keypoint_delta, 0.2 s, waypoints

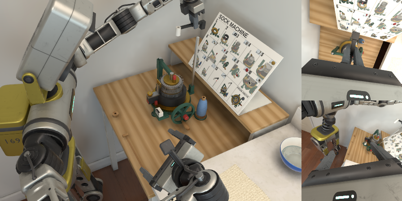R 20 592 426, -42 48 77, 60 -49 64, 110. L 186 607 1096, 23 97 11, 44 0 -90, 11. Base. Camera 1061, 0 69 72, 100 0 0

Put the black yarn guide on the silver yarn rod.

R500498501502503498500504500 L485523477494500508504500488 B500500500
